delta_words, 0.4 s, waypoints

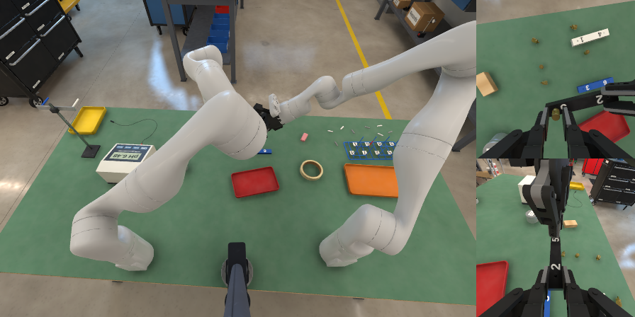R 47 669 585, -76 65 7, 0 -11 99, 19. L -57 659 585, 12 99 11, 96 -9 -27, 21. Camera 814, 0 83 56, 100 0 0

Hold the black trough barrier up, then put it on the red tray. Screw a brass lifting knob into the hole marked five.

R right 0 close 19 L left 1 down 1 tipaway 0
